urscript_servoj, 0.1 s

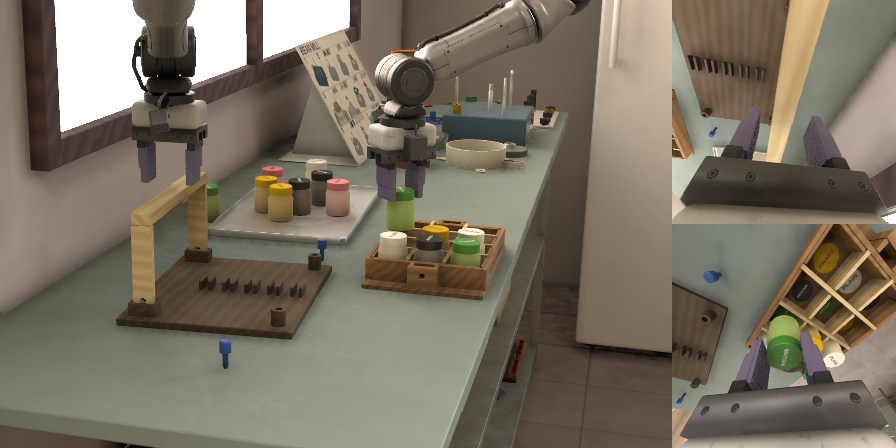R joints -40 2 -46 95 -29 -67 80, -16 14 126, 0 0 -100, -48 -88 0, 39. L joints -13 54 -45 114 26 -65 -18, 198 310 179, 0 0 -100, 93 36 0, 55. Torso joints 673. Base. Camera -806 1523 539, 50 -83 -27, -85 -52 2
servoj([-0.7009, 0.0277, -0.8060, 1.6655, -0.5139, -1.1718, 1.4001]) # right
rq_move(148) # right
servoj([-0.2247, 0.9358, -0.7808, 1.9898, 0.4520, -1.1418, -0.3094]) # left
rq_move(106) # left
set_torso([0.673])
set_base([0.000, 0.000, 0.0000])

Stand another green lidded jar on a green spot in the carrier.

servoj([-0.6906, 0.0145, -0.8049, 1.6222, -0.5179, -1.1465, 1.4125]) # right
rq_move(175) # right
set_base([0.000, 0.000, -0.0005])
